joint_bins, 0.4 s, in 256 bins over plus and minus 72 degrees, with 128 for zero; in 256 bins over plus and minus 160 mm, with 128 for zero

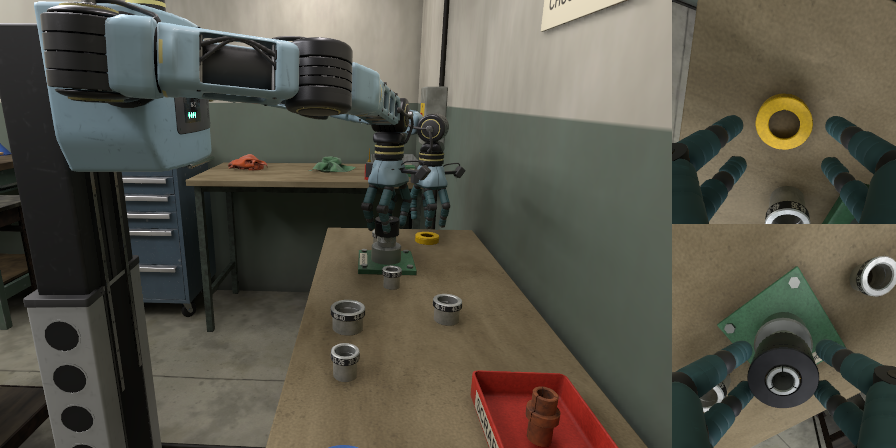R joints 86 -12 -102 56 93 -79 -163, 473 113 97, 0 -1 -100, -62 -78 1, 47, tips 18 -31 130, 19 32 131, -19 32 131, -19 -32 131. L joints 79 33 -92 56 -94 78 -52, 597 273 61, 0 0 -100, 24 -97 0, 62, tips 19 39 131, 19 -39 131, -19 -39 131, -19 39 131. Torso joints 789. Base. Camera 345 -790 351, 2 96 -27, 100 -2 0

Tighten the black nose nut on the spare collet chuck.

128 128 128 129 127 128 132 83 128 133 128 128 124 128 128 122 128 128 133 128 128 128 128 128 128 128 128 142 128 128 128 128 128 128 128 128 128 128 128 128 128 128 128 128
